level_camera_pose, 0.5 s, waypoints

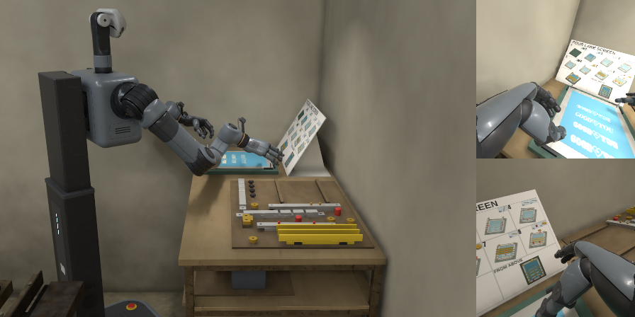R 147 632 1991, 48 64 60, 78 1 -63, 96, tips 17 -12 122, 29 105 124, 6 106 125, -17 101 122. L -142 611 2220, 51 64 -57, -75 0 -66, 28, tips 17 -25 124, 26 -69 125, 6 -69 125, -13 -41 66. Base. Camera 1597, 0 31 95, 100 -1 0
R537658748548564560578501437096t500500500i500500500m500500500r500500500 L464653805551564443425500434028t500500500i500500500m500500500r500500500 B500500500

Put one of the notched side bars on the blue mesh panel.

R533657739540571558582500443073t500515501i498481501m500485500r501488499 L462651804548568444424501435030t500501500i500499500m500499500
